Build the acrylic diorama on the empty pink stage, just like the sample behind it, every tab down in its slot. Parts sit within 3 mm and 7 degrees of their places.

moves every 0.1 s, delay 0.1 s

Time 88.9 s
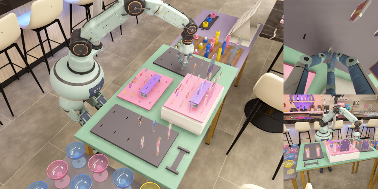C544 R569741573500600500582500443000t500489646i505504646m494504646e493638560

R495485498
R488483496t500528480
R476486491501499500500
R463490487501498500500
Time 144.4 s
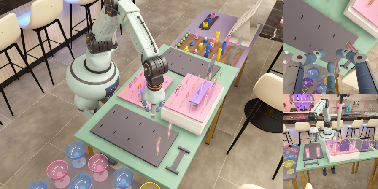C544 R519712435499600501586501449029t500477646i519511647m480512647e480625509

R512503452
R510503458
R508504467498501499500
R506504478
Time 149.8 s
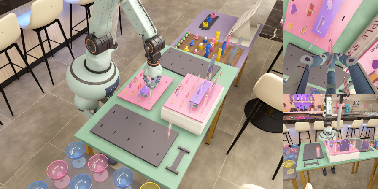C544 R517721496499600500586501449000t500491646i505504646m495504646e467606544

R499503502
R499504502
R499505500
R500506500
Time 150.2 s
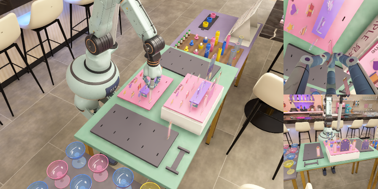C544 R517723497499600500586501449000t500491646i505504646m495504646e467606543

R500507500
hold
R500501500
hold
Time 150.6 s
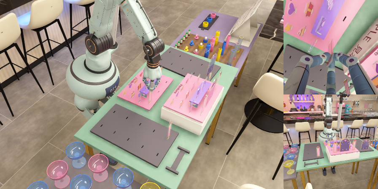C544 R517725497499600500586501449000t500491646i505504646m495504646e468606542

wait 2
R500501500t500515491i481489486m519488486
Rt500499500i499500500m501500500
Rt500498500i502501500m498501500
R500501500t500497500i503502500m497502500
R500495500t500491500i509505500m490505500
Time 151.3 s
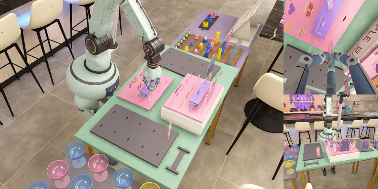C544 R517725497499600500586501449004t500488646i507506646m493506646e468606542

R500485500t500486500i511506500m488506500
R501471497t500491500i510505500m489505500
R502461493t500497500
R506459482
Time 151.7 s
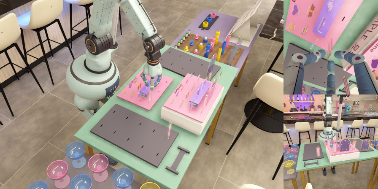C544 R517716496499600500586501449028t500476646i518511646m482511646e464605546

R511464470
R515478459
R517491453
R517501450
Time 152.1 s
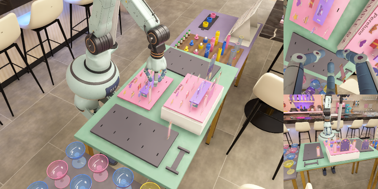C544 R522703482499600501586501449030t500477646i519512646m480512646e470607539

R517507450
R517511452
R517513452499500499500
R518515451
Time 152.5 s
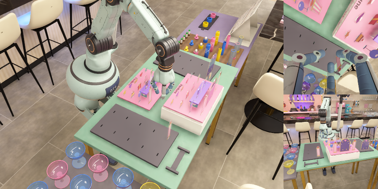C544 R530706461499600501586502449030t500477646i519512646m480512646e481617523

R517515453
R514514461
R511512468
R508510479
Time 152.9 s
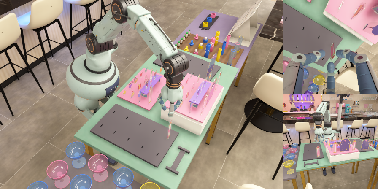C544 R537712442499600501586501449030t500477646i519512646m480512646e488629509

R505508488499501499500
R502504495
R500501499499500500500
hold
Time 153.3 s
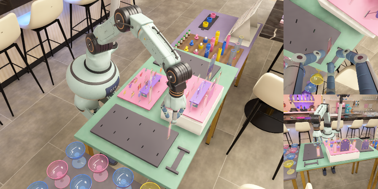C544 R539715437500600500586500449030t500477646i519512646m480512646e489632507

hold
hold
hold
R500512499t500505500i497498500m503498500
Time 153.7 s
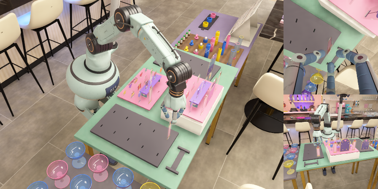C544 R539715438500600500586500449030t500477646i519512646m480512646e489632507

R500523499
R500524500t500505500i497498500
R500519501t500505500i497498500m503498500
R499511501t500504500i497498500m503498500
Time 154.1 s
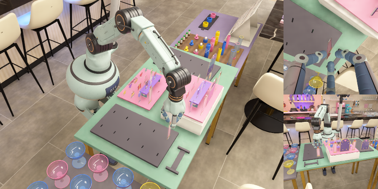C544 R539723437500600500586500449022t500482646i516510646m483510646e490634505

R498504501t500504500i497498500m503498500
Rt500505500i497498500m503498500
Ri497498500m503498500
Rt500505500i497498500m503498500
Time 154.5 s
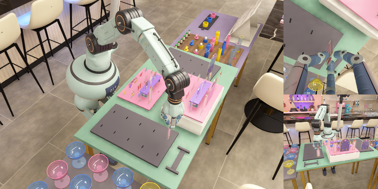C544 R538725438500600500586500449012t500488646i513508646m486508646e490634505

Rt500505500i496498500m504498500
Rt500499500i501500500m504498500
Ri501500500m504497500
Rt500499499m505496499
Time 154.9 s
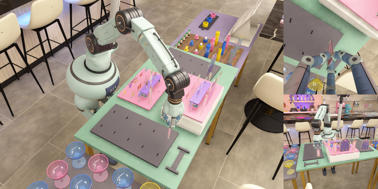C544 R538725438500600500586500449009t500489647i512508647m489507647e490634505

Rt500508496i492495496m506495496
Rt500520489i478487485m519488485
Rt500529481i469481473m529482473
R500499500t500530479i471481473m530480470
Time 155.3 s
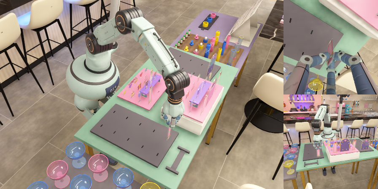C544 R538725438500600500586500449001t500491646i506506644m494505645e490634505

R500494500i473481474m529480471
R500489501
R497486504i474480474m528479471
R493485509i472481472m528479472
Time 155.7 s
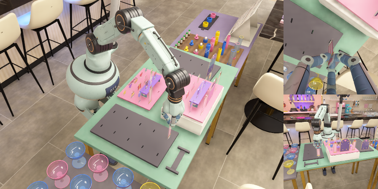C544 R538722438500600500586500449000t500492645i505506644m495506644e489632507

R485487519
R479492529
R478494539
R479496546
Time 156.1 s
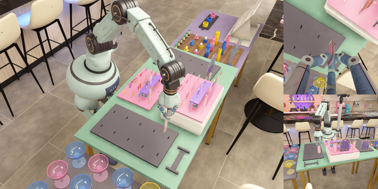C544 R531717448500600499586500449000t500492645i505506643m495506644e483621517

R483498549
R488499551
R494499552m527478472
R499499552
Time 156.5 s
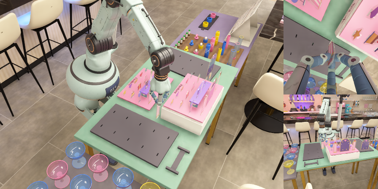C544 R524716469500600499586499449000t500492645i505506643m495506644e475611532

R503499553
R506500553502499501500
R510500552
R513500552
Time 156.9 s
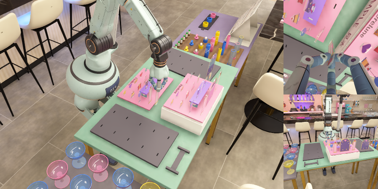C544 R525716492499600500586501450000t500492645i505506643m495506644e469607542

R515500551
R517500550
R519501549t501528479m526477472
R521502548
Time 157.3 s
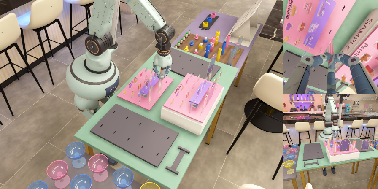C544 R531716515499600500586501450000t500492645i505506643m495505644e467605547

R522503546
R522504543
R518506534
R513508525
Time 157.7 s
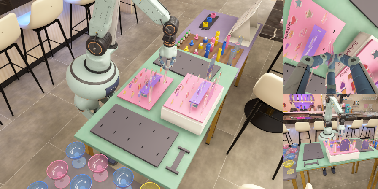C544 R540718534498600500586501450000t500492645i505506643m494505644e470606548

R508509514
R503509504
R501506500
Rt501528480m526476473
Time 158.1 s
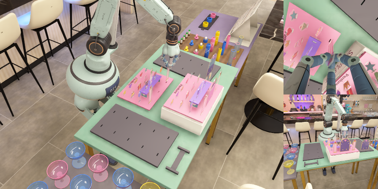C544 R542722539499600500586501450000t500492645i505506643m494505644e473607548

hold
Rt501528479m525476473
hold
R498500501
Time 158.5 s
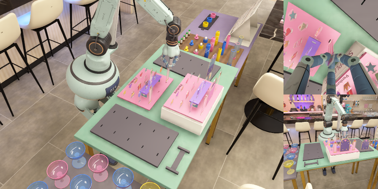C544 R542722539499600500586501450000t500492645i504506643m494505644e473607548

R497501502
R497502502
R499502501
R500503500t501528480i473480472m525476474
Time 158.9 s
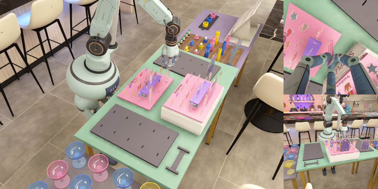C544 R541722540499600500586501450000t500492645i504506643m494505644e473607548

R501504499t501528480
R501506499t501528480
R500507500t501528480
Rt501528479
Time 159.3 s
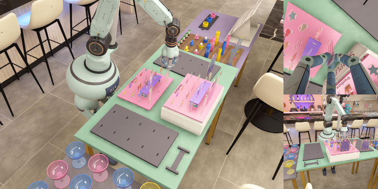C544 R542724540499600500586501450000t500492645i504506643m494505645e474607548

Rt501529479i472481473
Rt501529479
Rt501529479
R500501500t501522485i478485481m522484481
Rt500508496i492494495m507493495
R500501500t500499500i501500500m499500500
R500501500t500497500i502501500m497501500
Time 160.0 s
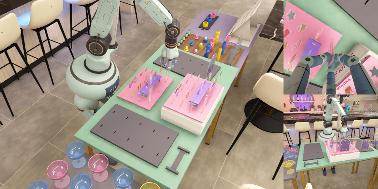C544 R541725540499600500586501450001t500491646i505506644m494506645e475607548

R500500500t500496500i504502500m496502500
R500495500t500487500i511505501m489505501
R501486500t500486500i513505502m488505501
R502473501t500491500m491504501
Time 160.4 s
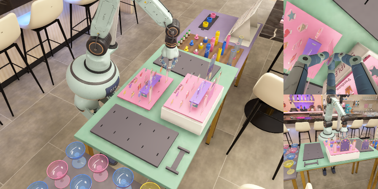C544 R542723540499600500586501450017t500481646i512509645m486509646e473607548

R506463502
R516461504i503501501
R527467507500501500500t500501500
R538480511500502500500
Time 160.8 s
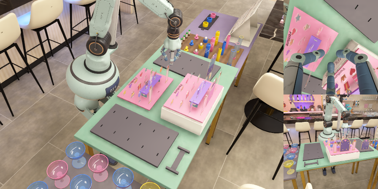C544 R546708541499600500586501450031t500475646i520512646m480512646e471606549

R545492513500502500500
R549500514500502500500m499500500
R550502514
R550503515500502499500
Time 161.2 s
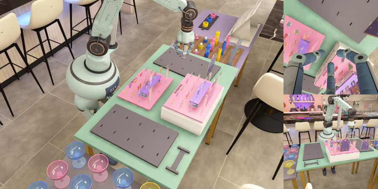C544 R566705547498600500585501447031t500476646i520512647m480512646e487613550

R549503515
R548503514500502499500
R548503513
R548503513500501499500
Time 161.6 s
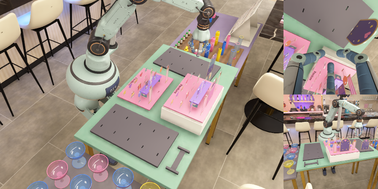C544 R587706554498600500583501445031t500476646i520512647m479512646e505625553

R546504513500502499500
R540504512
R532504509500501498500
R522504506
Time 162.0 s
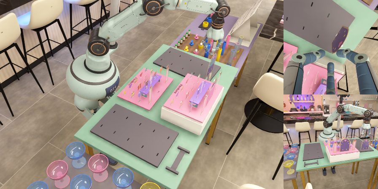C544 R607708560499600500582501443031t500476646i520512647m479512646e521641557

R512504503
R505502502
hold
R500500500
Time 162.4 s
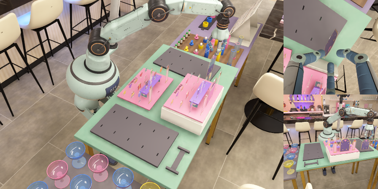C544 R610709561500600500582500443031t500476646i520512647m479512646e523645558

hold
R500502499t500504500i496497500m504498500
R501511500
R501521500t500504500i496497500
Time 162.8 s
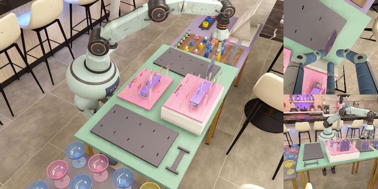C544 R611711561500600500582500443026t500479646i518510647m481511646e523645557

R500523501t500504500i496497500m504498500
R499518501t500504500i496498500m504498500
R499509501t500504500i495498500m504498500
R499502501t500504500i495498500m504498500
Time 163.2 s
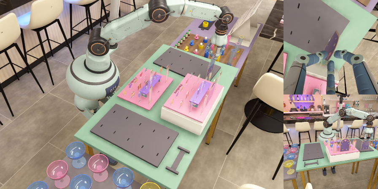C544 R610719562500600500582500443016t500484646i514508647m486508646e524646557

Rt500504500i495497500m504498500
Rt500504500i495497500m504497500
Rt500504501i495497500m504497500
Rt500499500i495497499m504497500
